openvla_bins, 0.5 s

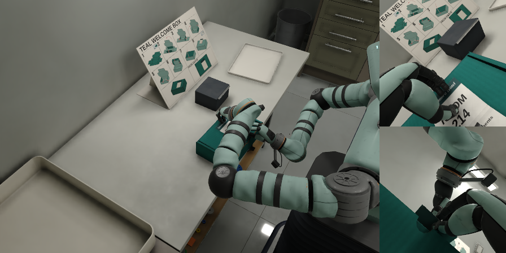R 206 16 1242, -85 -7 51, -30 -74 -60, 0, tips 13 35 105, 18 45 105, 3 43 105. L 147 -13 1276, 7 57 82, 68 57 -46, 27, tips 13 -19 104, 18 -59 105, 3 -59 105. Base. Camera 1860, 0 -68 -73

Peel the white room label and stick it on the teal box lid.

128 128 128 128 128 128 0 128 128 128 128 128 128 128 129 128 128 129 129 128 128 128 2 129 113 124 128 136 126 128 132 127 128 128 128
